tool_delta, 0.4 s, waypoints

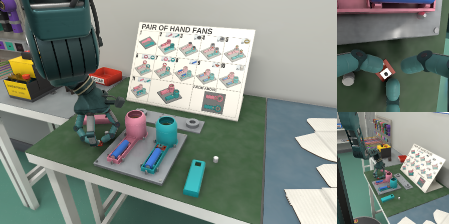R -204 414 513, 6 93 -37, -79 -18 -59, 26, tips 0 -22 136, 17 10 136, -18 11 136. Base. Camera 422, 0 51 86, 100 0 0

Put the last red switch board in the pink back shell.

R499500502500500500491t500506500i496498500m506497500 B500500500
